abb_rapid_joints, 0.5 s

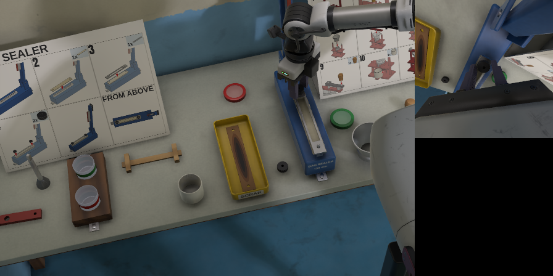R joints 30 100 -102 97 -81 77 25, 744 161 93, 0 0 -100, 66 -75 0, 33. Torso joints 657. Camera -313 453 1384, 60 -3 -80, -19 -98 -10
MoveAbsJ [29.5,100.1,-102.2,97.3,-81.4,76.7,24.5], vmax, fine, tool0;
g_MoveTo 33.2;
Set_torso [656.9];

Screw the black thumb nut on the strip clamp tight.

MoveAbsJ [29.8,98.8,-100.8,97.2,-82.5,78.1,-10.4], vmax, fine, tool0;
g_MoveTo 32.1;
